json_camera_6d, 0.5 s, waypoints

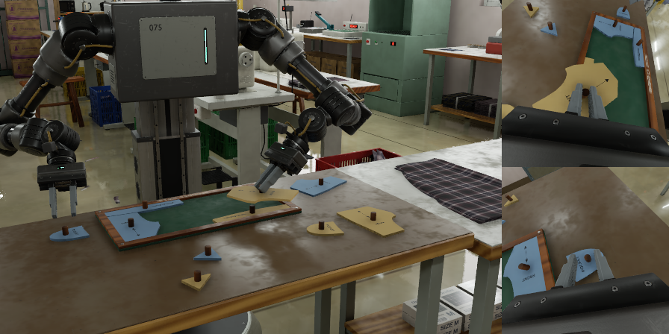R -444 106 1352, 19 86 -47, -97 9 -24, 32. L 28 49 1446, -64 76 -15, -50 -25 83, 13. Camera 563, -1 -95 -30
{"right": {"position": [-0.444, 0.106, 1.352], "rotation": [0.164, -0.498, -0.851, -0.967, 0.089, -0.238], "gripper": 0.032}, "left": {"position": [0.028, 0.049, 1.446], "rotation": [-0.588, -0.605, -0.537, -0.499, -0.252, 0.829], "gripper": 0.013}}

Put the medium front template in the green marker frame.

{"right": {"position": [-0.444, 0.106, 1.352], "rotation": [0.164, -0.498, -0.851, -0.967, 0.089, -0.238], "gripper": 0.032}, "left": {"position": [0.018, 0.025, 1.519], "rotation": [-0.670, -0.721, -0.180, 0.073, -0.305, 0.950], "gripper": 0.000}}
